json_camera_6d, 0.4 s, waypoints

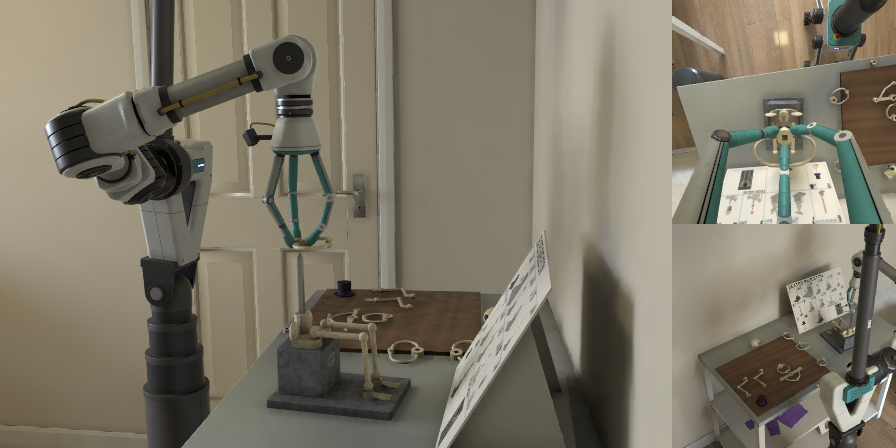R -62 26 1232, 2 99 17, 75 -13 65, 19, tips 0 -15 199, 14 8 199, -14 9 199. Camera 485, -3 -99 -16
{"arm": {"position": [-0.062, 0.026, 1.232], "rotation": [-0.660, -0.111, 0.743, 0.751, -0.126, 0.648], "gripper": 0.019, "thumb": [0.000, -0.015, 0.199], "index": [0.014, 0.008, 0.199], "middle": [-0.014, 0.009, 0.199]}}

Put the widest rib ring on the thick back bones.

{"arm": {"position": [-0.060, 0.077, 1.239], "rotation": [-0.649, -0.120, 0.751, 0.761, -0.133, 0.636], "gripper": 0.004, "thumb": [0.000, -0.006, 0.196], "index": [0.002, 0.002, 0.194], "middle": [-0.002, 0.004, 0.195]}}
